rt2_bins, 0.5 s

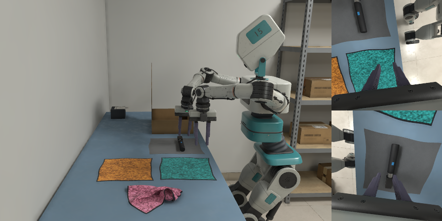R 491 17 71, 6 -14 -99, 100 4 5, 42. L 418 273 109, -1 -2 -100, -100 -3 1, 43. Base. Camera 587 1659 611, 1 -97 -24, -100 -1 0

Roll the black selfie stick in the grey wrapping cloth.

0 88 66 121 158 138 131 171 124 53 92 122 128 132 170 128 128 128
